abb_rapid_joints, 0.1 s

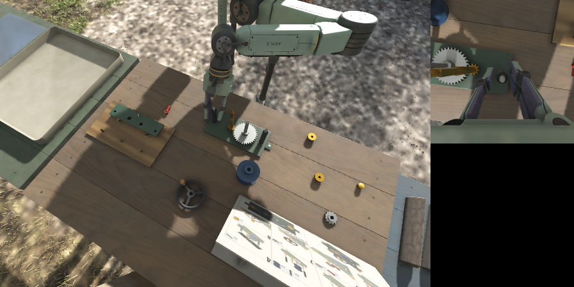R joints -69 99 78 141 96 83 -71, 616 -19 884, 37 -2 -93, -5 -100 0, 32. Torso joints 617. Base. Camera 989 116 1496, -39 -14 -91, -29 96 -2
MoveAbsJ [-69.2,98.5,77.6,140.8,95.7,83.5,-70.9], vmax, fine, tool0;
g_MoveTo 32.3;
Set_torso [617.2];
Set_base [0.0,0.0,0.0];

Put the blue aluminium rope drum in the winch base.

MoveAbsJ [-69.3,100.5,72.4,139.2,90.3,85.3,-69.6], vmax, fine, tool0;
g_MoveTo 50.3;
Set_base [-0.1,0.0,0.0];
